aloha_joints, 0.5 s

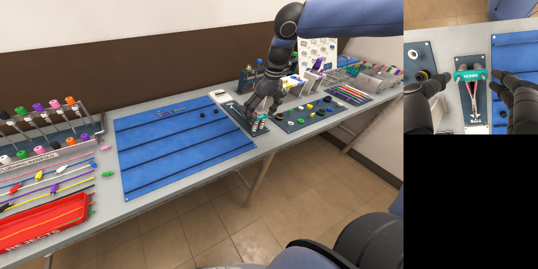R joints 133 59 -130 118 -78 17 50, 641 -428 89, 0 1 -100, -5 100 1, 86, tips 0 -55 177, 15 54 179, -15 53 178. Torso joints 603. Base. Head -14 44. Camera 135 -27 538, 69 -17 -70, -24 -97 0
[2.314, 1.035, -2.275, 2.055, -1.368, 0.296, 0.871, 0.56, 0.000, -0.055, 0.177, 0.015, 0.054, 0.179, -0.015, 0.053, 0.178, 0.603, 0.000, 0.000, 0.000, -0.246, 0.770]

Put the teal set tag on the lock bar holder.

[2.315, 1.035, -2.275, 2.056, -1.368, 0.295, 0.871, 0.35, 0.000, -0.044, 0.176, 0.015, 0.044, 0.178, -0.015, 0.044, 0.178, 0.603, 0.000, 0.000, 0.000, -0.244, 0.771]
